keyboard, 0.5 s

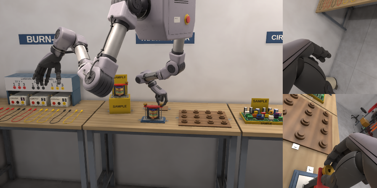R 130 569 1854, 0 100 0, 89 0 -46, 17, tips 15 30 124, 22 62 125, 5 62 125, -12 42 56, -28 40 51. L -418 271 1245, -4 95 -32, 79 -16 -59, 96, tips 15 12 123, 26 -105 124, 5 -106 125, -16 -106 122, -40 -102 103. Base. Camera 686, 0 26 97, 100 2 0

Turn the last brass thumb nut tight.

R> a1 q45 z6 thumb -2 -11 2 index 0 7 1 middle 0 8 2 little 0 -1 1
